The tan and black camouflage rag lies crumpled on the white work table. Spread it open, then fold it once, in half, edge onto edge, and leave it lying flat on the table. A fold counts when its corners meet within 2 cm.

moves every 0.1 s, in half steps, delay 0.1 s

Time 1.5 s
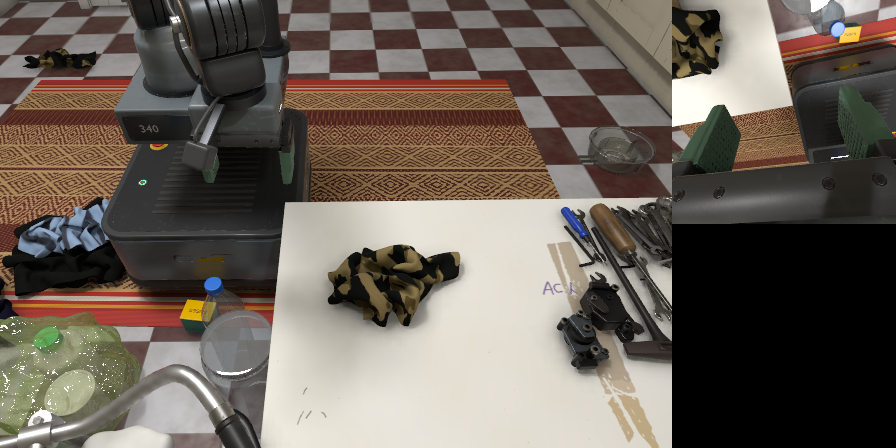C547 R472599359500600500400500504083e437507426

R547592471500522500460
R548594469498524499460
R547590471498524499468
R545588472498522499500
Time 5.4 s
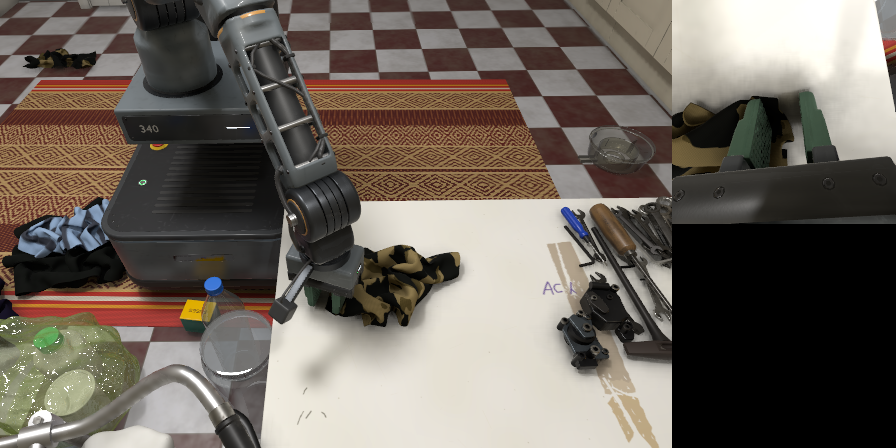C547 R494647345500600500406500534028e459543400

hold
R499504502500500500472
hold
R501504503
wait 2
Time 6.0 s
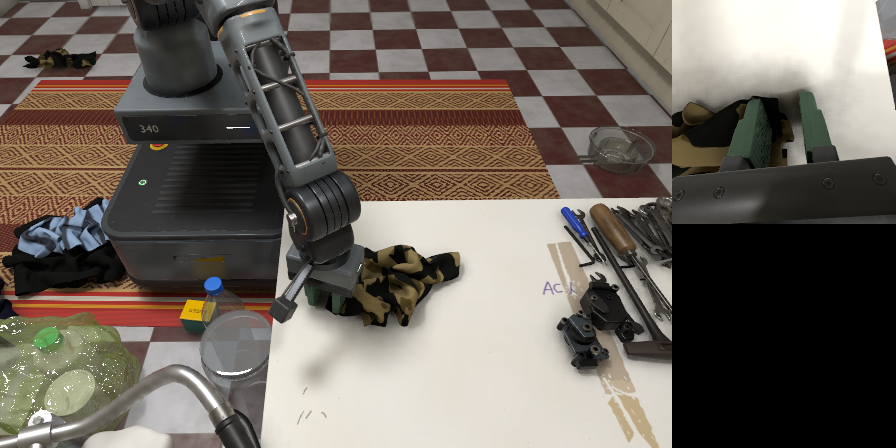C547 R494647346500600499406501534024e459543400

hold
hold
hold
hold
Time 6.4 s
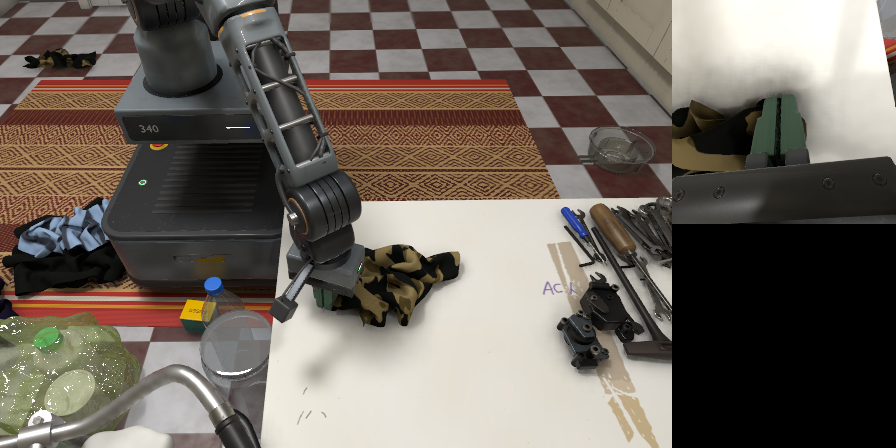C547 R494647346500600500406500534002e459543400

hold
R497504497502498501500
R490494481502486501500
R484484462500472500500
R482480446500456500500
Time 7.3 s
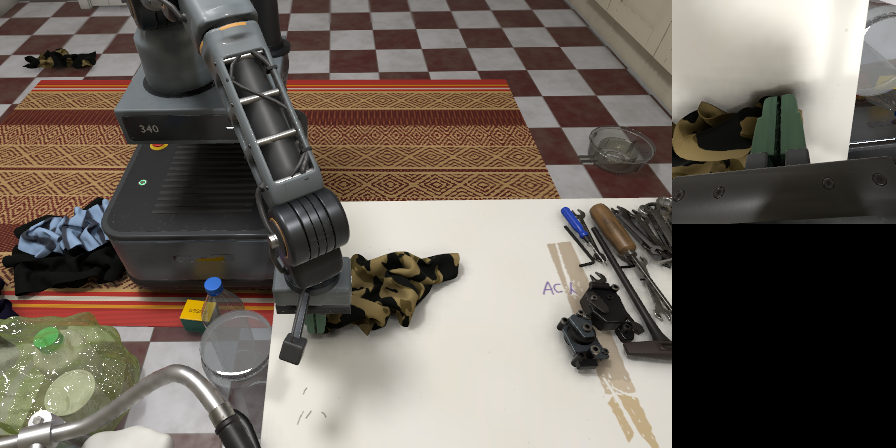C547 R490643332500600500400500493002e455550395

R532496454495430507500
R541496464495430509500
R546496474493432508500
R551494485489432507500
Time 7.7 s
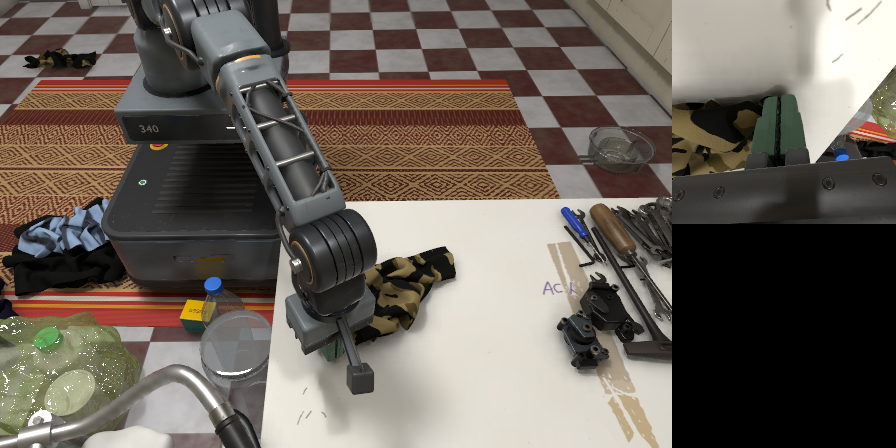C547 R496642322495600497417494445002e459565392

R556492493485432505500
R560490499483432504500
R557490502483438504500
R536494501490462503500
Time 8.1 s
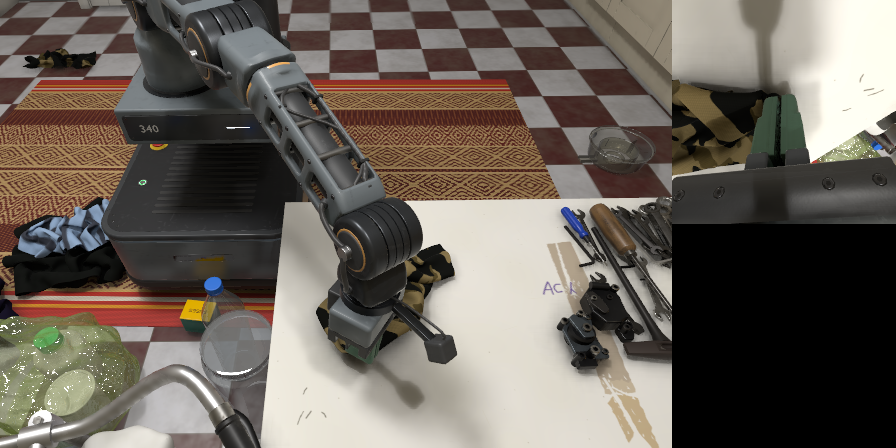C547 R508640320495599485454484413002e464570395

R513500500497486501500
hold
hold
hold
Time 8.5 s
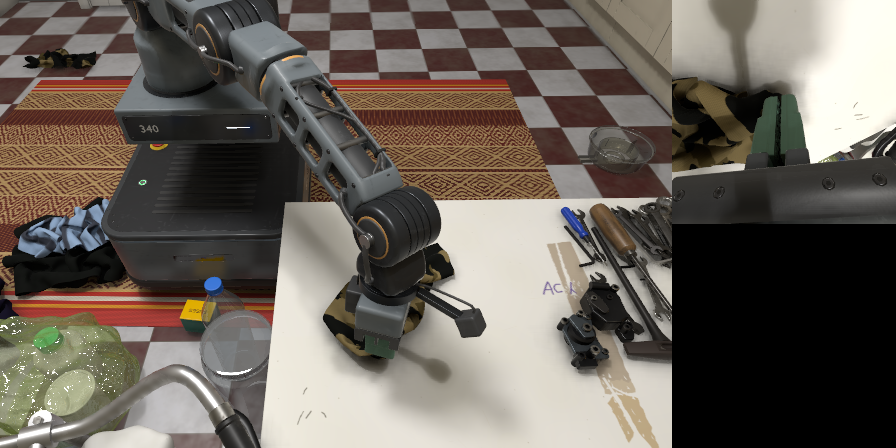C547 R512639320496598480470480407002e466570396

hold
R501470496497496501500
R505436493497492503500
R505408491494488504500
R504402491493488506500
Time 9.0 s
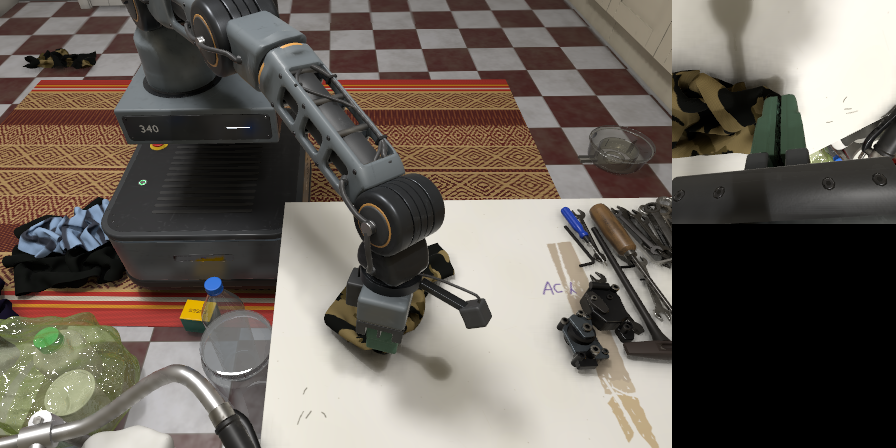C547 R513632319496598479472478406002e466566397

R498392495492490505500
R493392497492492504500
R487390500493494502500
R483392500495496502500
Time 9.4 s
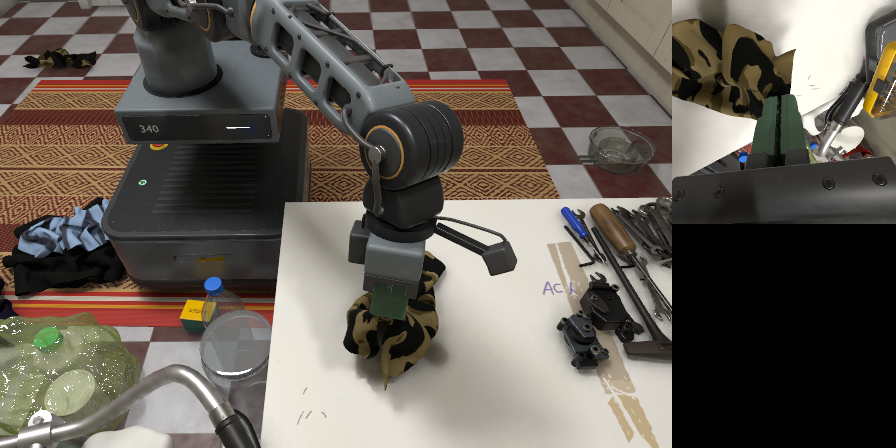C547 R513610318495596473481472406002e465554399

R482392502495498502500
R482396502493498502500
R485412501493498502500
R487432501
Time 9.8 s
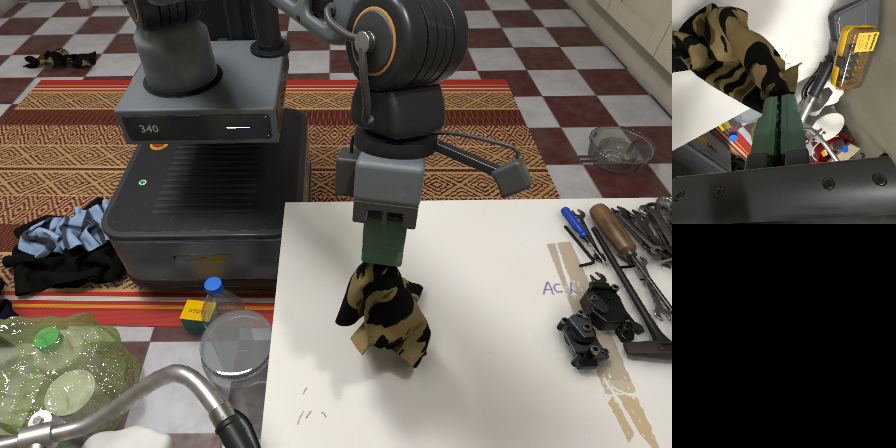C547 R509586318495595468483468407002e462543402

R494464500
hold
R500502500
hold
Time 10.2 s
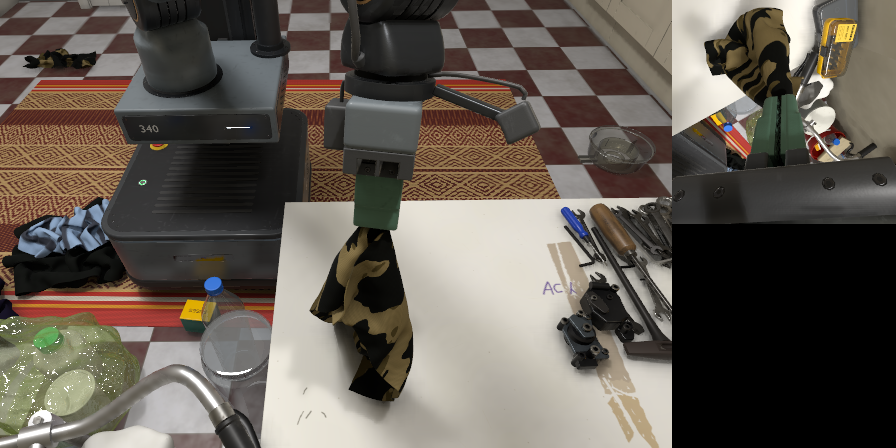C547 R508577318494594467484466407002e461542402

hold
R500504500
hold
hold
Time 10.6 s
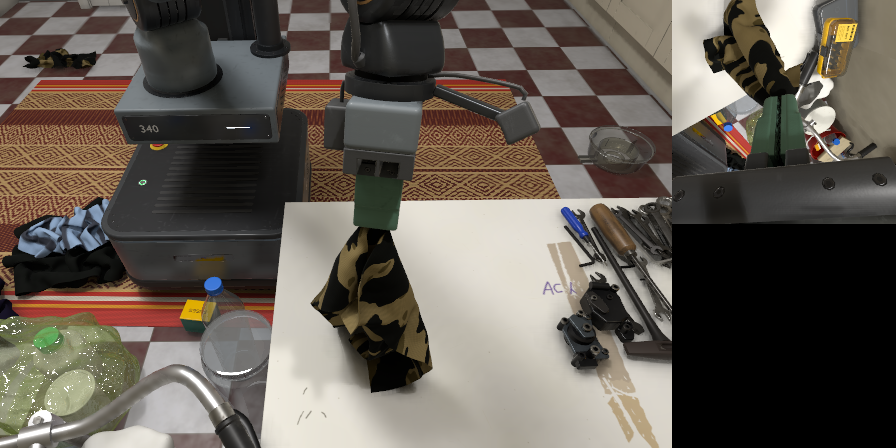C547 R508577318494594467484466407002e461541402

hold
hold
hold
hold
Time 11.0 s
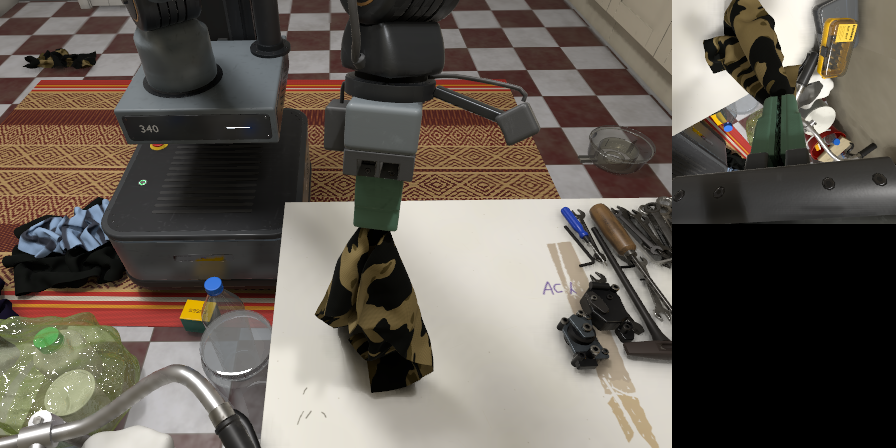C547 R508577318494594467484466407002e461542402

hold
hold
hold
hold
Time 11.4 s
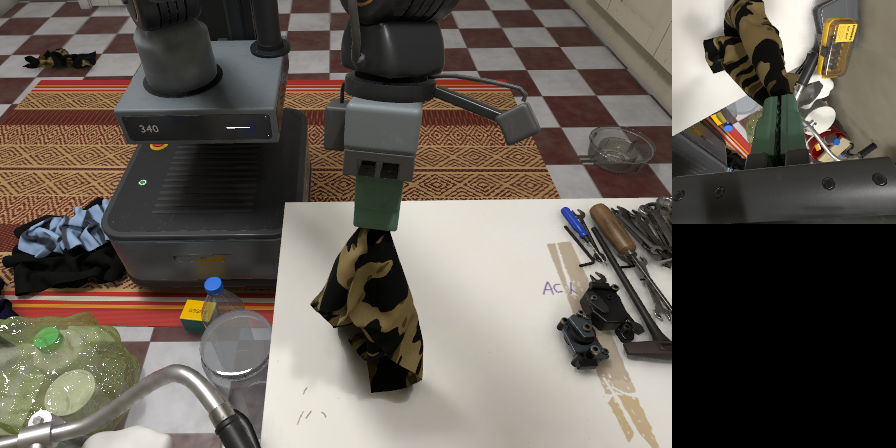C547 R508577318494594467484466407002e461542402

hold
hold
hold
hold
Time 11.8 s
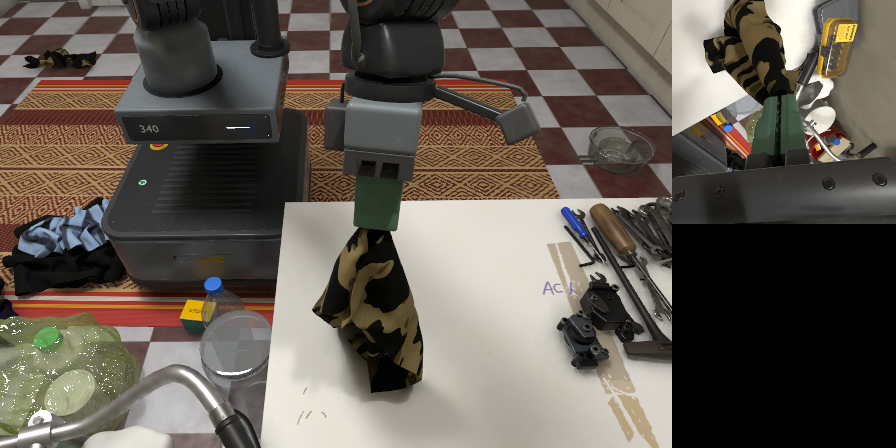C547 R508577318494594467484466407002e461542402

hold
hold
hold
hold
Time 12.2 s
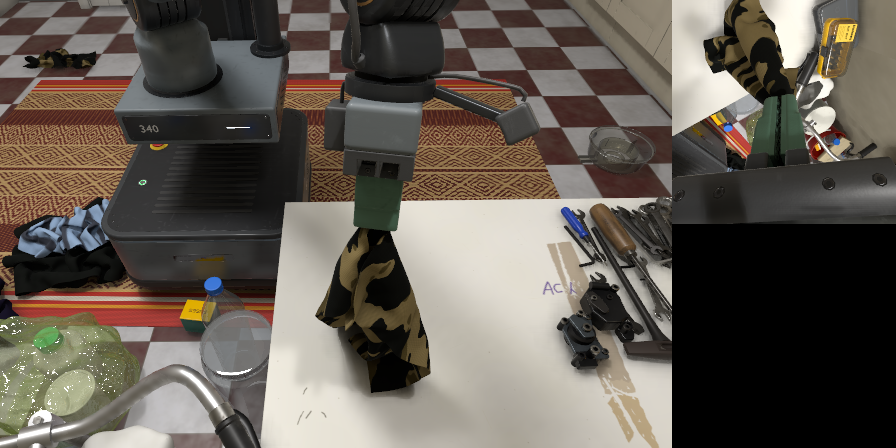C547 R508577318494594467484466407002e461542402

hold
hold
hold
hold
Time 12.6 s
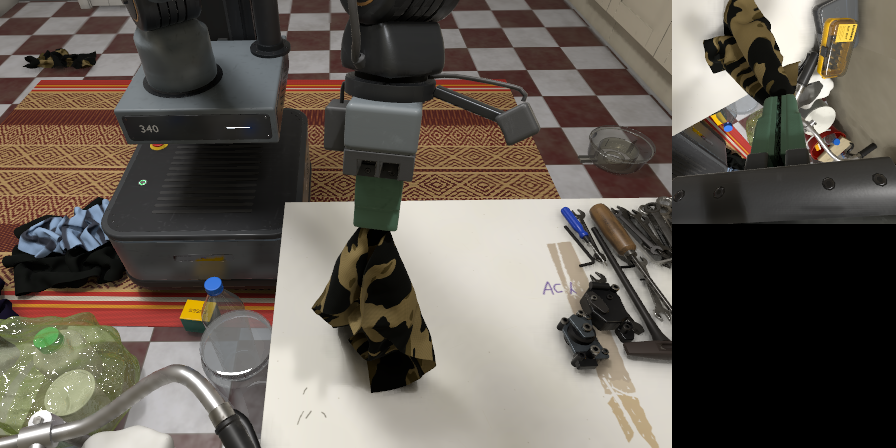C547 R508577318494594467484466407002e461542402

hold
hold
R503516527500496500500
R505530555503494499500
R504538576504492500500
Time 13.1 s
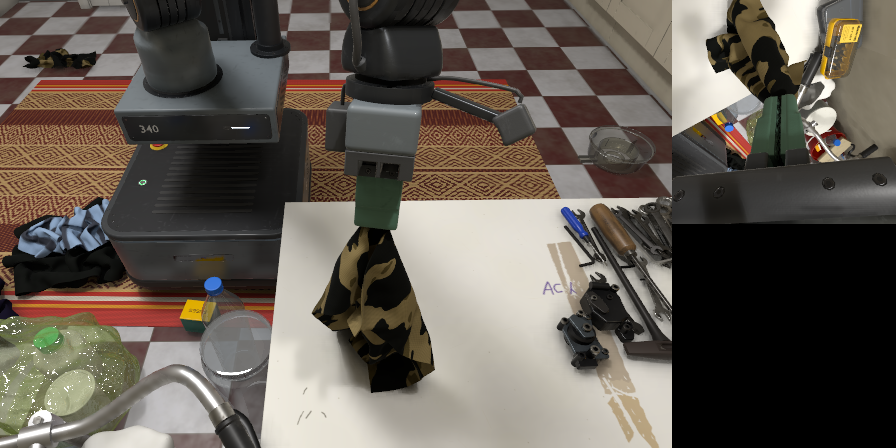C547 R508579321495594467485467407002e460538404

R503546582509492499500
R506548588509492499500
R506548588508492501500
R504552587508492501500
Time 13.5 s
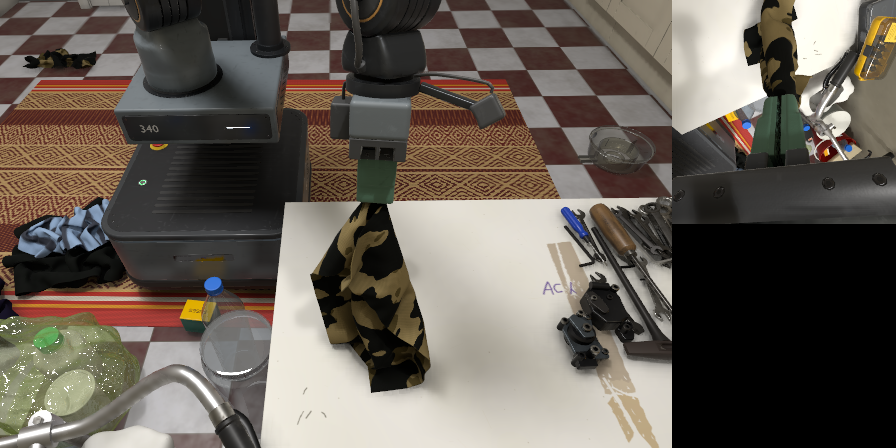C547 R509588339497596471490471405002e457523415

R505552585506492500500
R504556581503494499500
R504562574498496499500
R504568570496498500500
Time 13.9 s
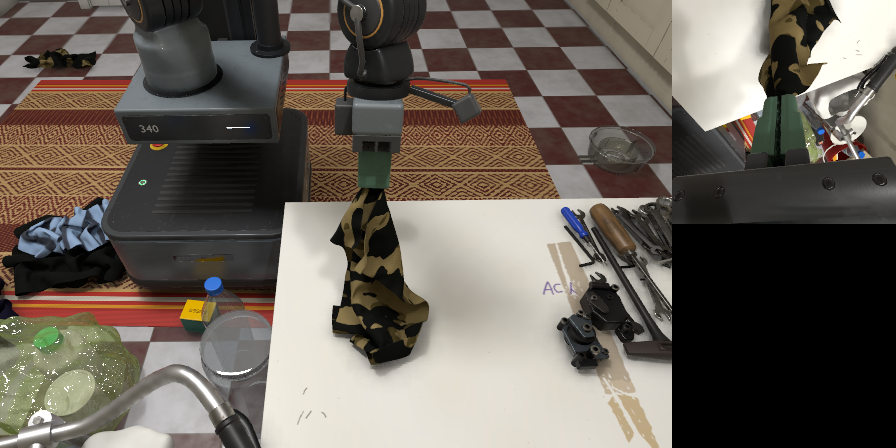C547 R510599357499596473495473404002e456516423

R505570568496500500500
R505570566494500500500
R505570566493500502500
R504572563493500502500
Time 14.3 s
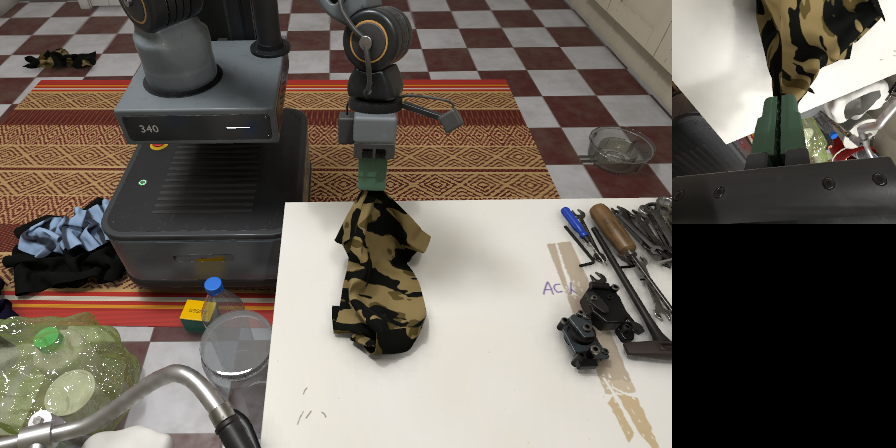C547 R511614371499595469495469405002e458515428

R504576559494500500500
R502578552
R502576546
R502574539
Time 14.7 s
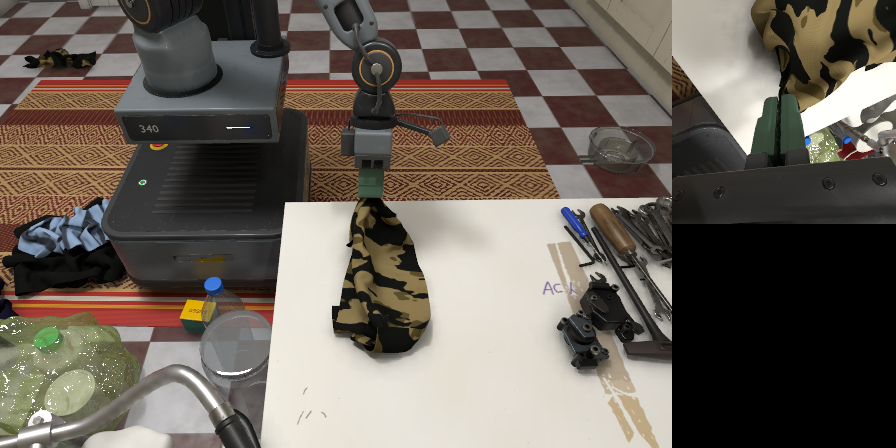C547 R511629383498594466495466406002e464518430

R502572535
R501560526
R501546520
R502524511498500499500
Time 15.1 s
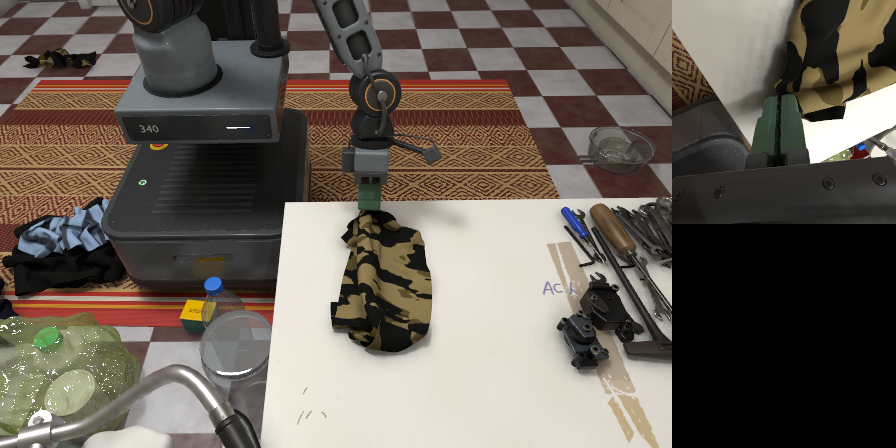C547 R512643390498594466495466406002e471525430

R500508504
hold
hold
R500502500500500500526
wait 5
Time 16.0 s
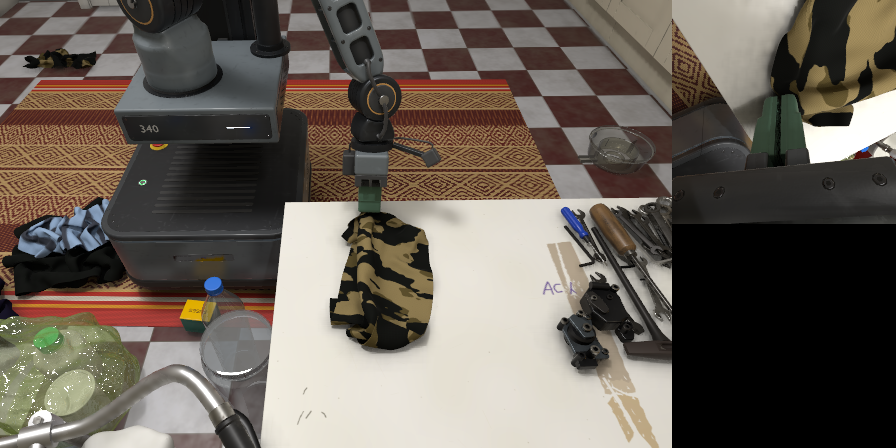C547 R512644391499594466495466406002e473526430

hold
hold
hold
hold
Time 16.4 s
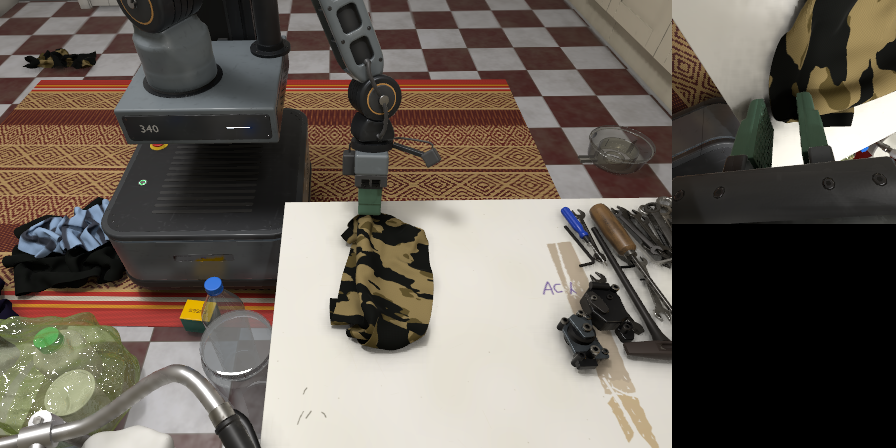C547 R512644391498594466495466406028e473526430

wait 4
R498504499
hold
R500504500
hold
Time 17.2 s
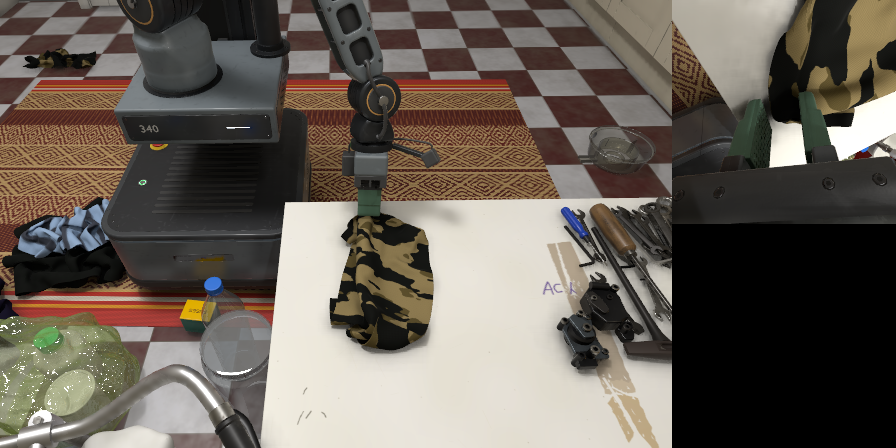C547 R512645391498594466495466406028e473526430

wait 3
R500480511508500501500
R498460523517500500500
R488450526522498498500
R474456518524498498500
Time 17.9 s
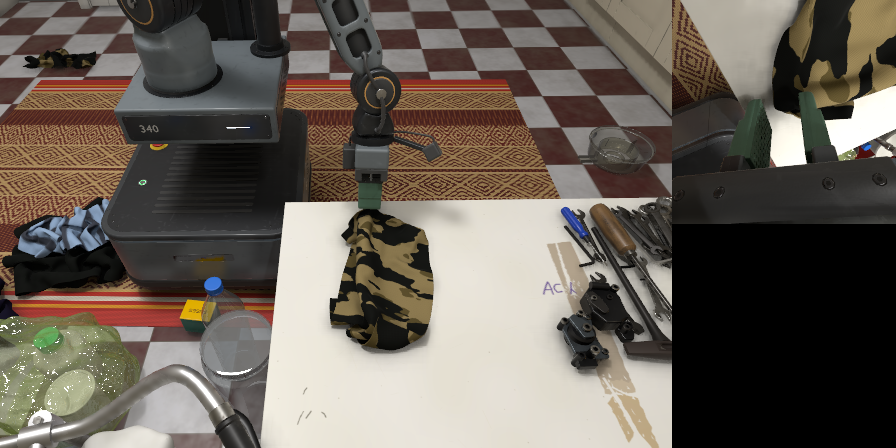C547 R512640393498596471495471404028e471523431

R455462507524500498500
R439472498523500500500
R430478493522500500500
R429482490520500499500
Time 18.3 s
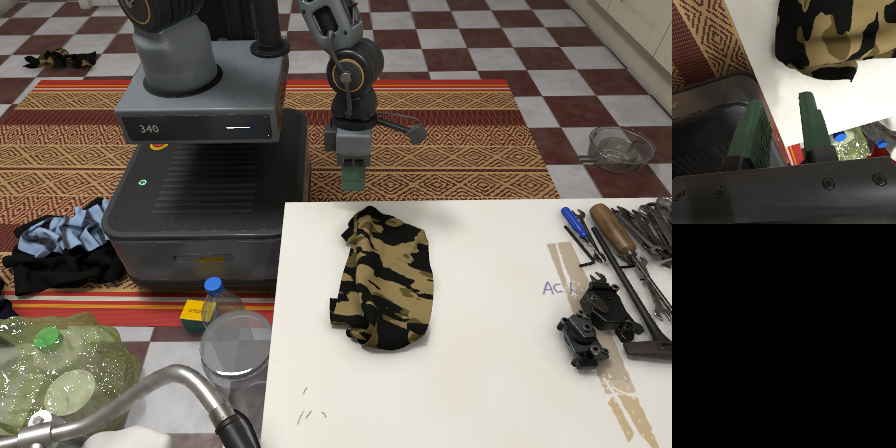C547 R503632395500599487495487401028e461515431

R440486490517500500500
R456490492513500500500
R474496495
hold
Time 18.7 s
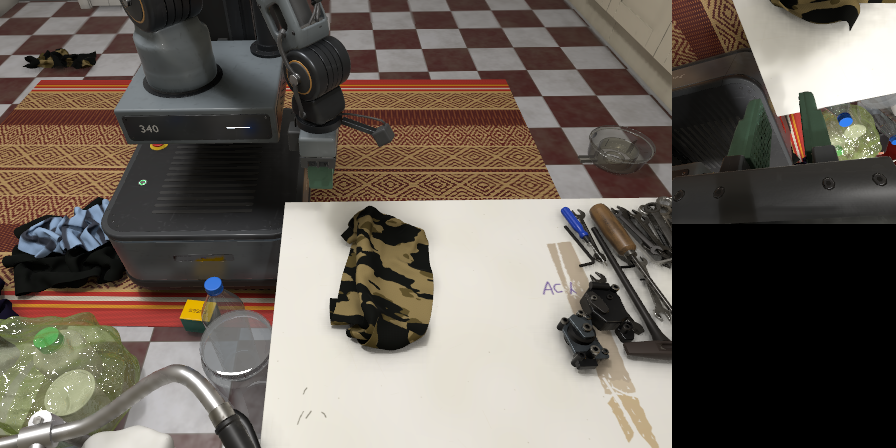C547 R490628393500600499495499400028e453511429

R500502500
hold
R501502496500504500500
R502506477500526500500
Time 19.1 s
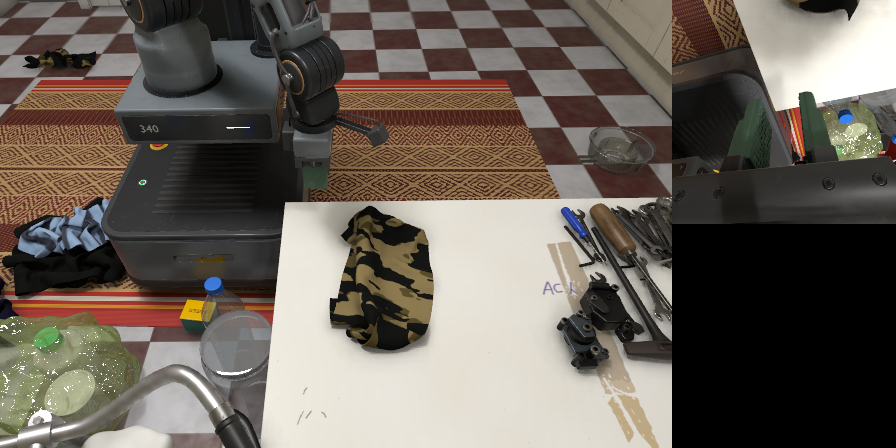C547 R489628393500600500495500400028e452511429

R505508457500550500500
R508510445500562500500
R508508445500564500500
R508508445500564500500
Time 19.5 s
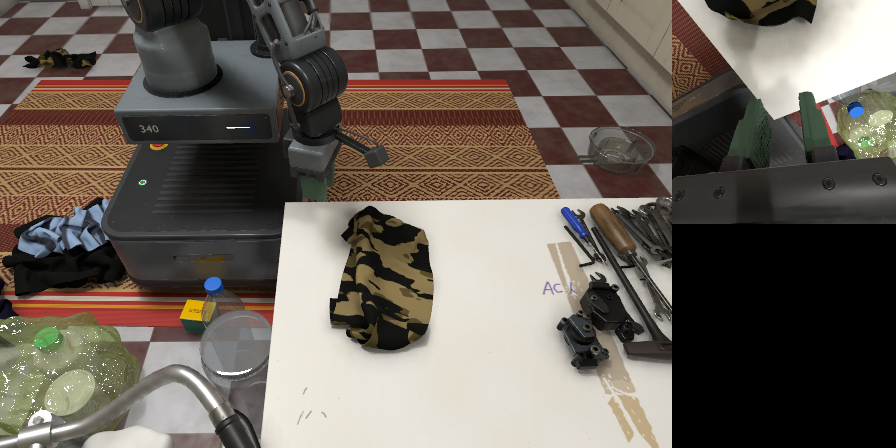C547 R490629385500600500466500406028e453514424

R508508443500564500500
R508510443500564500500
R508510443498564499500
R508510445498564499500
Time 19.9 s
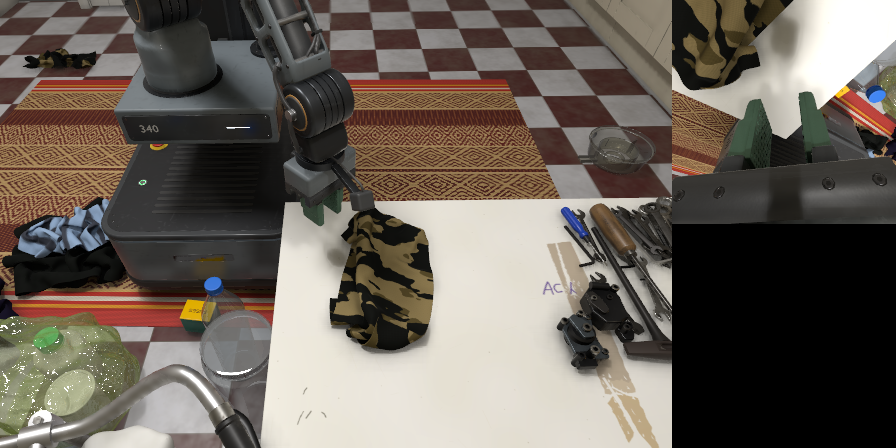C547 R492630374500600500426500432028e455519418

R508510445500564500500
R507510443500564500500
R508510443500564500500
R507516443498564499500
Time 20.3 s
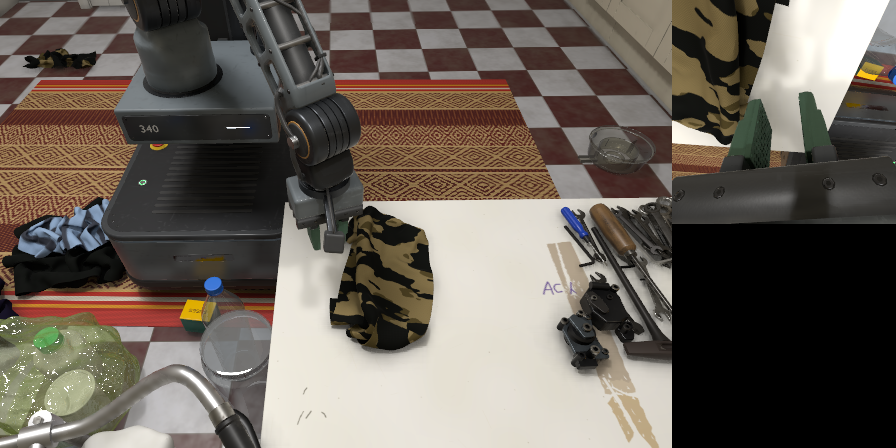C547 R494632362500600500404500474028e456526411

R507526443498558499500
R502538454500538500500
R499544468500518500500
R497532484
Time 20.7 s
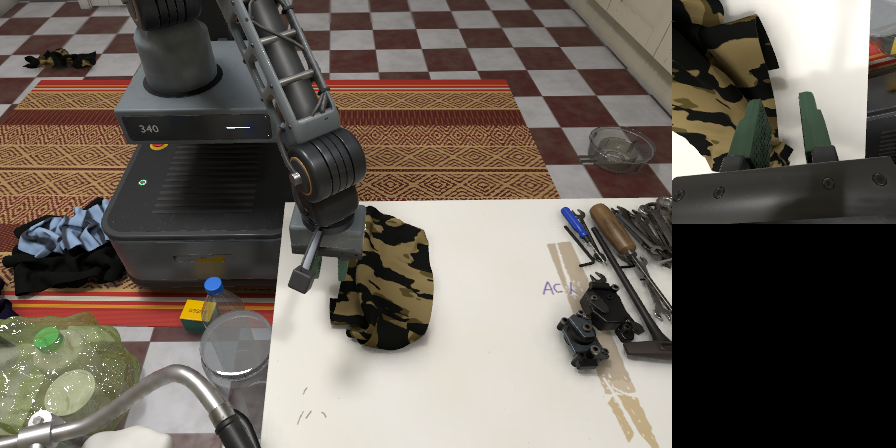C547 R495637350500600501401500513028e458535404

hold
R500502500
hold
R501504498
R498510493
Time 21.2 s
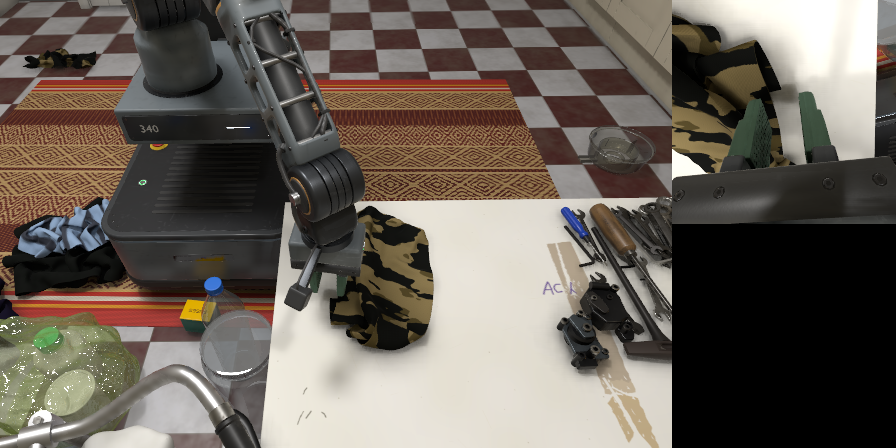C547 R495641348500600500401500515028e458538402

R497518486
R497524486
R498526489
R498528493
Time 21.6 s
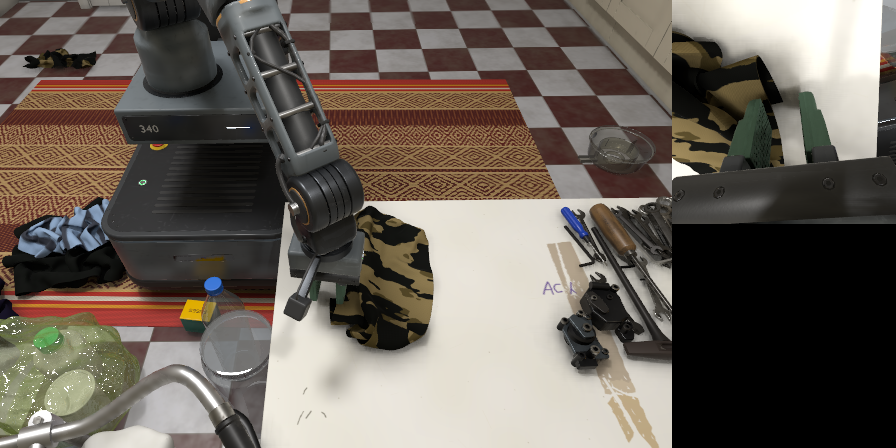C547 R495644346500600500401500515028e458541401

R500524496
R500516500
hold
hold
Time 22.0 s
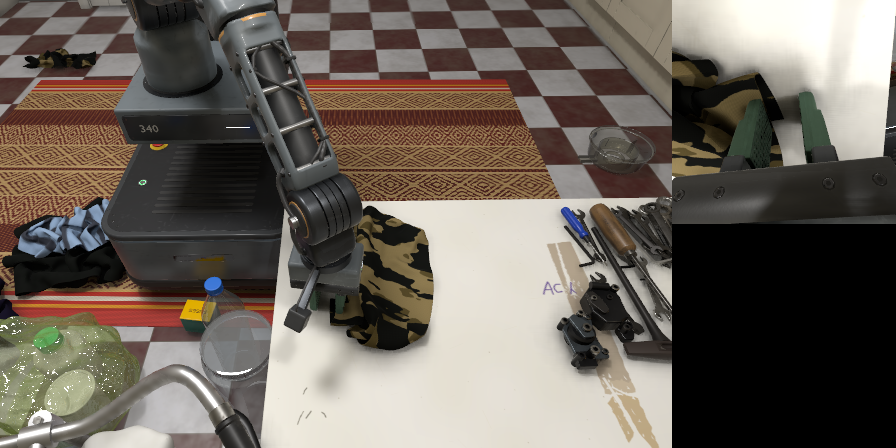C547 R494648345500600500401500515028e459544399

R499508502500500500472
hold
hold
hold
hold
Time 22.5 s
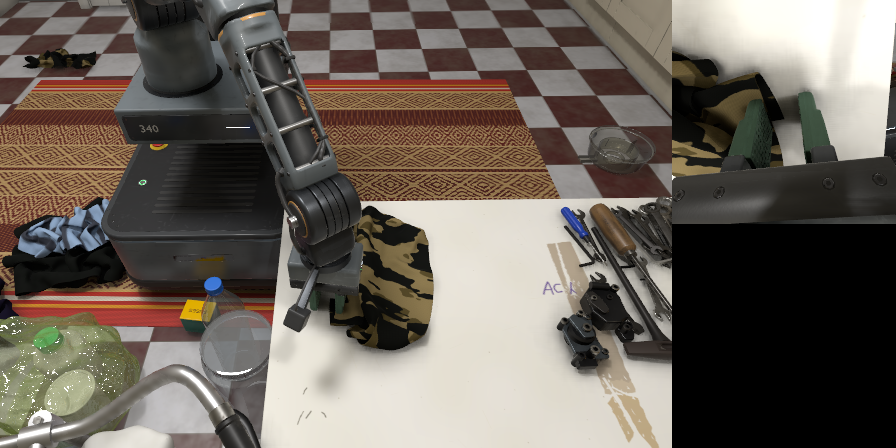C547 R495648345501600500401501515023e459544399

hold
hold
hold
hold
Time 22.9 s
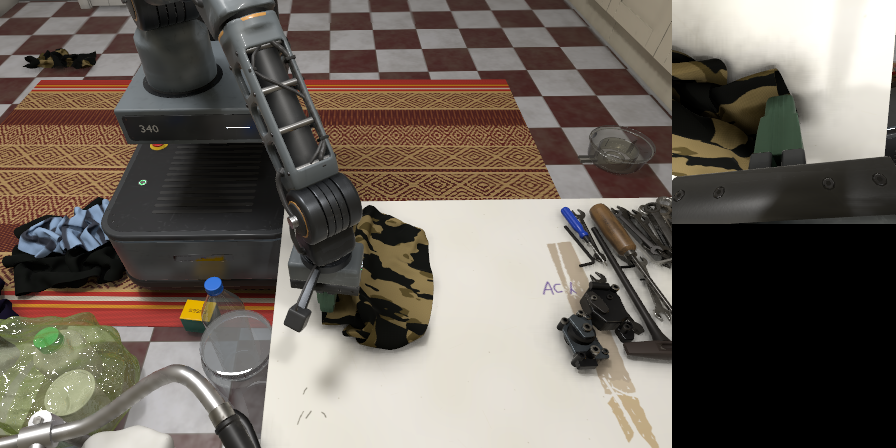C547 R495647345501600499401501515000e459544399

hold
R497506501499500491500
R499506502498500482500
R499506502498500478500
R499506502498498478500
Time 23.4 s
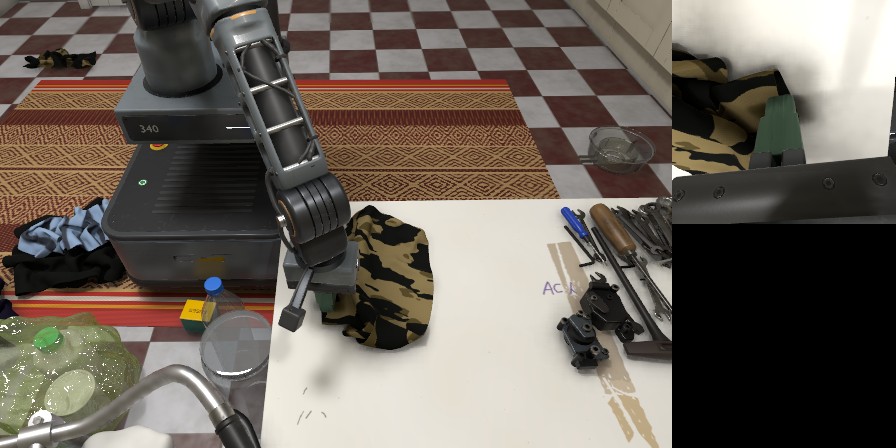C547 R495647345509600498402509515000e457542399

R494506500499490485500
R489508496500480494500
R482508491500472500500
R479508488500466500500
